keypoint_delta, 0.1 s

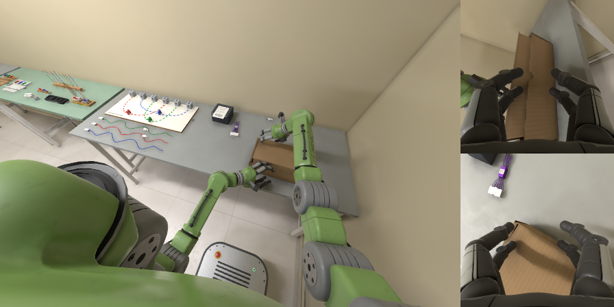R 213 621 571, -28 86 43, 96 21 19, 74, tips 18 -45 146, 18 45 147, -18 44 147, -18 -46 146. L 178 642 356, 89 33 31, -16 87 -47, 44, tips 19 29 146, 18 -31 146, -18 -33 147, -18 30 147. Base. Head 19 53. Camera 722, 0 80 60, 100 0 0

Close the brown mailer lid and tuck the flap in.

R491508498508510500520500500t500500500i500500500m500498500r500501500 L487494489501496501500504497t500499500i500500500m500502499r500500500 B500500500
